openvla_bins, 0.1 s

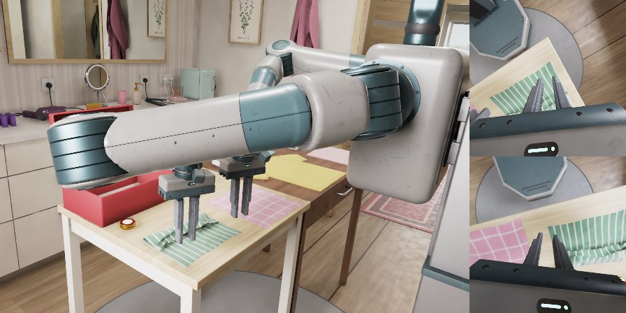R 14 163 1078, -6 95 30, -85 11 -52, 25. L -124 200 921, -7 95 31, -85 10 -51, 23. Base. Camera 534, 7 -95 -30

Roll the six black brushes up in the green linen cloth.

128 132 125 129 115 124 44 131 131 125 129 115 124 45 128 128 128
